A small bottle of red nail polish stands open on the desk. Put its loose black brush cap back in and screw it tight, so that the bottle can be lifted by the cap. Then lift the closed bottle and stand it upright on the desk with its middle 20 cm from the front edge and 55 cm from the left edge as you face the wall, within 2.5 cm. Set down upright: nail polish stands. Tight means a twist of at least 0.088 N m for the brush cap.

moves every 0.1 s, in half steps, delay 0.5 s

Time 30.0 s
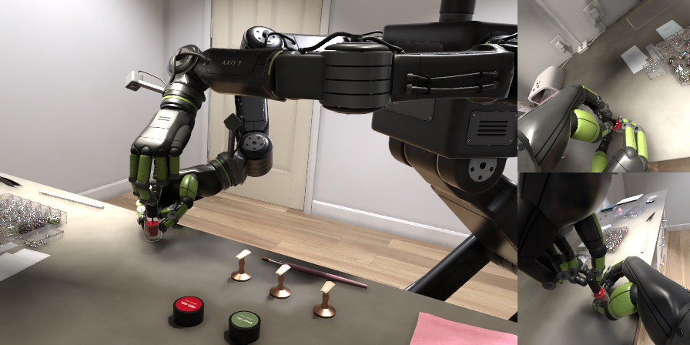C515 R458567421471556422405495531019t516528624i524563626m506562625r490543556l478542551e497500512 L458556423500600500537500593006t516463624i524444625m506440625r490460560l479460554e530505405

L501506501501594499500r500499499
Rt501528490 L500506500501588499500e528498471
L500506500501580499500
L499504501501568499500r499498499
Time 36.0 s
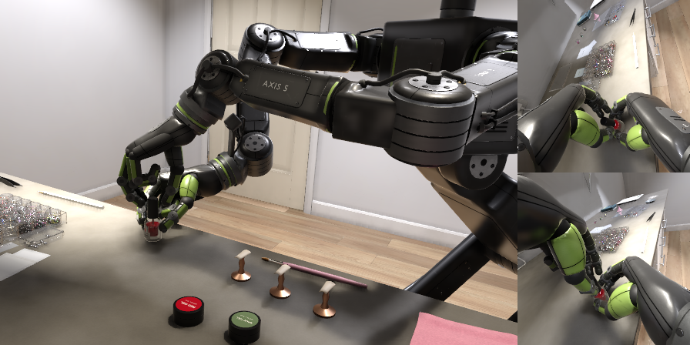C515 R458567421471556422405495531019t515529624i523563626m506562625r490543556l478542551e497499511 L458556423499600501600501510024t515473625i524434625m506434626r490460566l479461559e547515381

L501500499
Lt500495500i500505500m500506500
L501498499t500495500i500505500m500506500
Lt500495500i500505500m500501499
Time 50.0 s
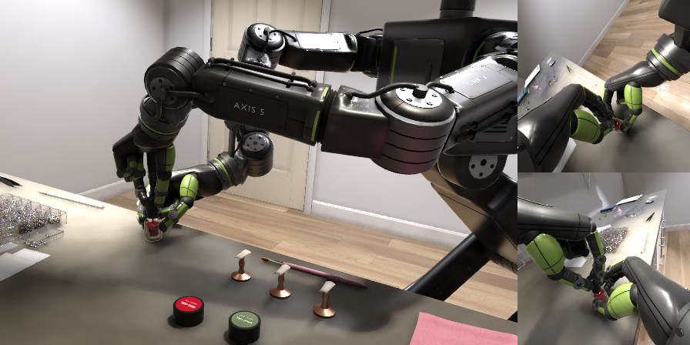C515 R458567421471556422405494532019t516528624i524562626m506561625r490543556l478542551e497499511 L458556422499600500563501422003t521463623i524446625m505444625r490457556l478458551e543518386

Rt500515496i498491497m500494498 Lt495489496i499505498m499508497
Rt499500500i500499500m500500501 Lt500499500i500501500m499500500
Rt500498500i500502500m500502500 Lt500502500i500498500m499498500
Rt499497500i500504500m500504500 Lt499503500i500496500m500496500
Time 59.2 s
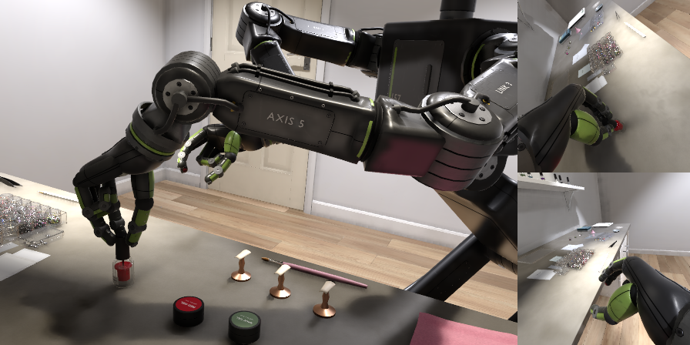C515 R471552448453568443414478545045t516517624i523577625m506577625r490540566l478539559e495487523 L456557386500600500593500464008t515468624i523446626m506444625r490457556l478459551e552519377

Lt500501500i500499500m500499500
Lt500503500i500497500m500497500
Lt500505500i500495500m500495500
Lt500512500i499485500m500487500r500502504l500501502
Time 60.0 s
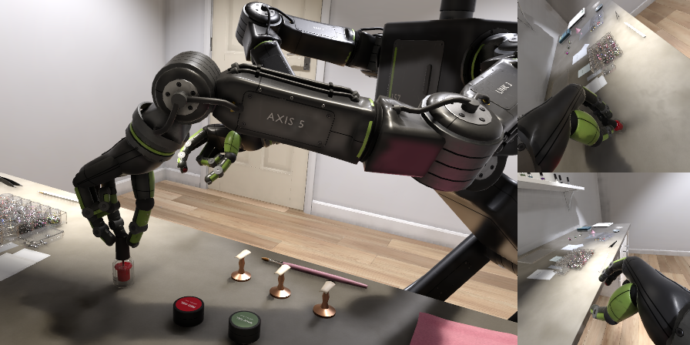C515 R471552448453568443414478545045t516517624i523577625m506577625r490540566l478539559e495487523 L456557386500600500593500464013t515471624i524444625m506442625r490457556l478459551e552519377

L503494503r500500502
L503478503r500500502
L503458503r500500502l501500502
L514440506r500500502
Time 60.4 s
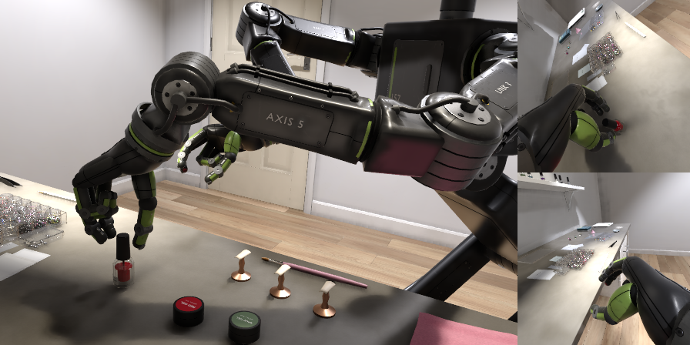C515 R471552448453568443414478545045t516517624i523577625m506577625r490540566l478539559e495487523 L456557386500600500593500464035t514480624i523429626m506429625r490459561l478460556e552519377

L529434511r500500502
L549442517l500501501
L562456524
L563470523
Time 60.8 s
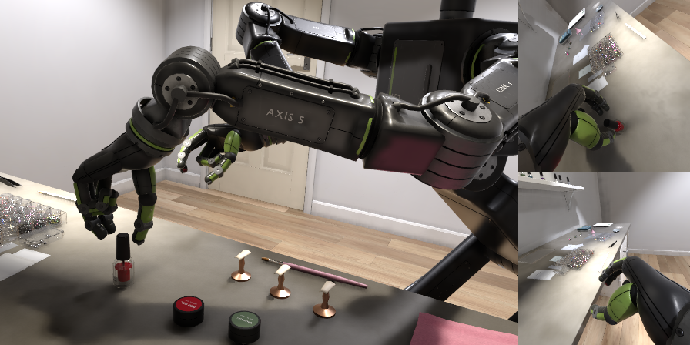C515 R471552448453568443414478545045t516517624i523577625m506577625r490540566l478539559e495487523 L456554386500600500593500464035t515478624i524428625m506429625r490459564l478460557e552519377

L555476520
L539482515
L528486512501500499500
L515490507
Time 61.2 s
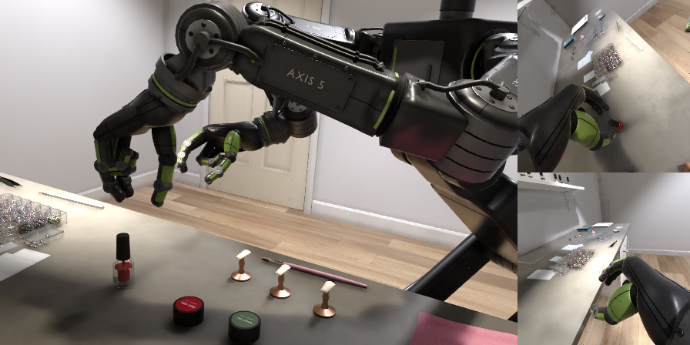C515 R471552448453568443414478545045t516517624i523577625m506577625r490540566l478539559e495487523 L464542389500600499593500464035t515478624i524428626m506429625r490459566l479461559e556515372

hold
hold
hold
hold
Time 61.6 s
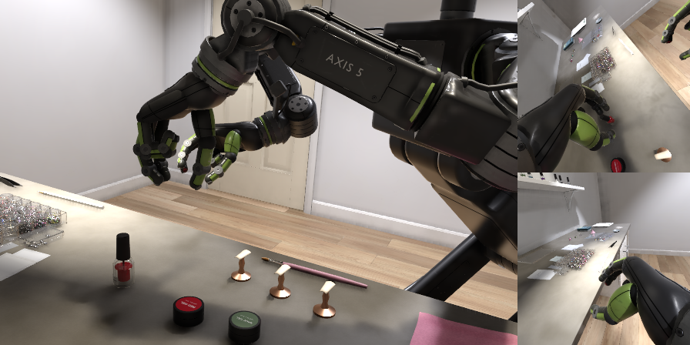C515 R472552448453568443414478545045t516517624i523577625m506577625r490540566l478539559e495487523 L474537392500600499593500464035t515478624i524428625m506429625r490459566l478461559e564515367

hold
hold
hold
hold
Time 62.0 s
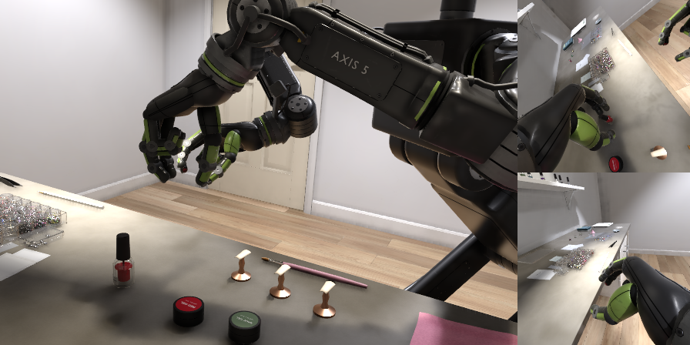C515 R471552448453568443414478545045t516517624i523577625m506577625r490540566l478539559e495487523 L475537392500600500593500464035t515478624i524428625m506429625r490459566l478461559e566515366

hold
hold
hold
hold
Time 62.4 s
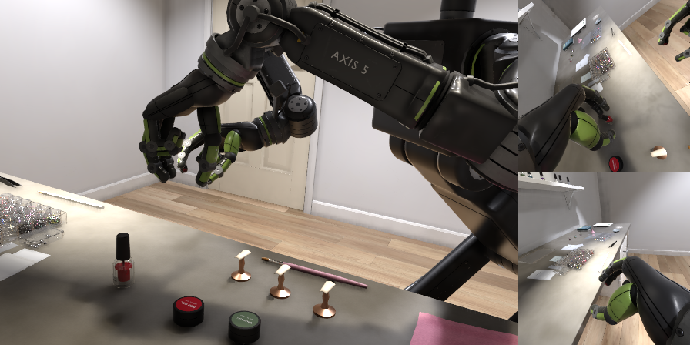C515 R471552448453568443414478545045t516517624i523577625m506577625r490540566l478539559e495487523 L475537392500600500593500464035t515478624i524428625m506429625r490459566l478461559e566515366

hold
hold
hold
hold
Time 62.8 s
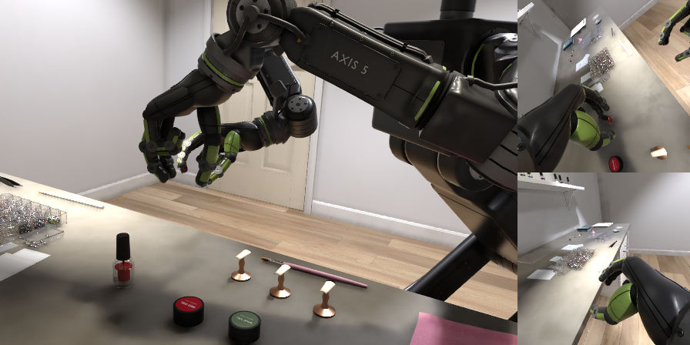C515 R471552448453568443414478545045t516517624i523577625m506577625r490540566l478539559e495487523 L475537392500600500593500464035t515478624i524428625m506429625r490459566l478461559e565515366

hold
hold
hold
hold
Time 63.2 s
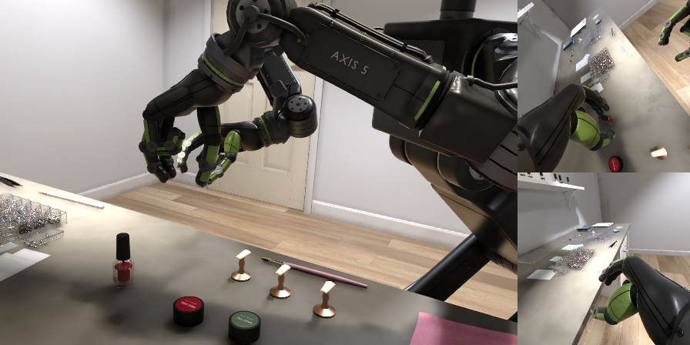C515 R471552448453568443414478545045t516517624i523577625m506577625r490540566l478539559e495487523 L475537392500600500593500464035t515478624i524428626m506429625r490459566l478461559e565515366

done
